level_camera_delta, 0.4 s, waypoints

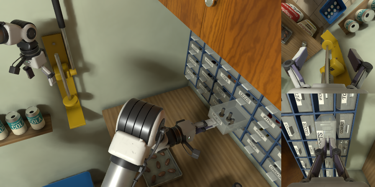R 259 693 555, 93 0 36, 0 100 0, 5. L -398 607 708, 0 100 0, -92 0 40, 96. Camera 710, -1 69 72, 100 1 0

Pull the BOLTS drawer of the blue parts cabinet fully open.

R490502496500500500495 L501500500500500500500
